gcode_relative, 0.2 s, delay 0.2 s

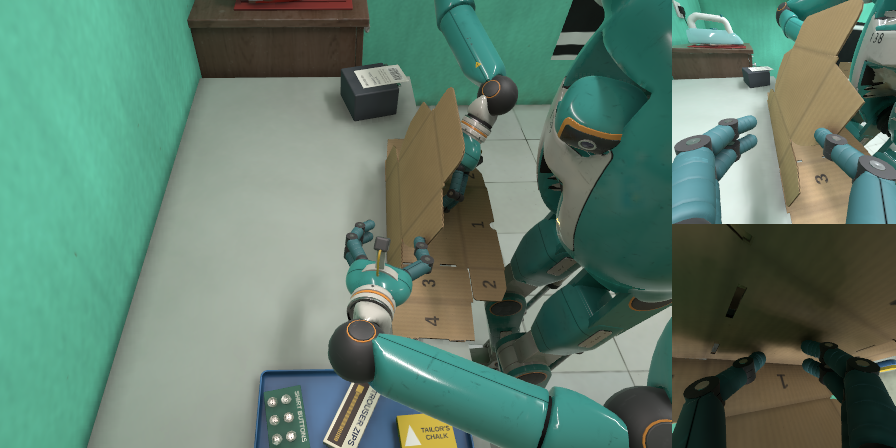R 326 -62 824, 53 44 -73, -56 82 9, 39, tips 0 -29 145, 12 26 146, -12 28 147. L 418 121 928, -27 -93 -26, -96 28 -1, 63, tips 0 43 145, 12 -37 146, -12 -37 146. Base. Camera 514 585 1500, -1 -65 -76, -100 2 0

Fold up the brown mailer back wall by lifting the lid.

T1 G91 G1 X0.4 Y0.1 Z6.7 A-0.2 B0.5 C-0.2 S43.0
T2 G91 G1 X-37.8 Y1.8 Z-11.2 A-2.5 B-0.9 C4.1 S61.4
T2 M100 (thumb) 0.0 -1.2 0.0
